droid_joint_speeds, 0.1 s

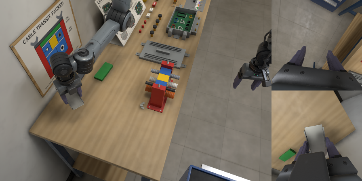R joints -6 7 53 94 42 -98 -103, 186 -627 127, -4 -5 -100, 15 -99 4, 57. L joints 69 14 -103 70 -66 -13 -71, 489 81 120, 0 0 -100, -58 -81 0, 70. Torso joints 747. Base. Camera 767 -626 894, -51 27 -81, 47 88 0

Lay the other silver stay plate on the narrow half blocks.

[-0.48, -0.23, -0.58, 0.86, -0.22, -0.21, -0.50, 0.50, 0.00, 0.00, 0.00, 0.01, 0.00, 0.00, 0.00, 0.26, -0.001, 0.000, 0.000, 0.00]
